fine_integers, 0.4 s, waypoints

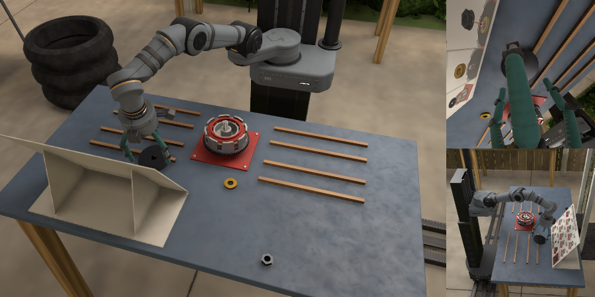R 563 -308 47, -20 0 -98, -36 -93 7, 116. Base. Camera 1309 148 893, -68 -21 -70, -27 96 -2
56267,-30847,4737,30380,-5769,-3001,11609,0,0,0

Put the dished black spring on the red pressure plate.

55885,-31056,1811,30420,-5866,-3105,11609,3,-4,0
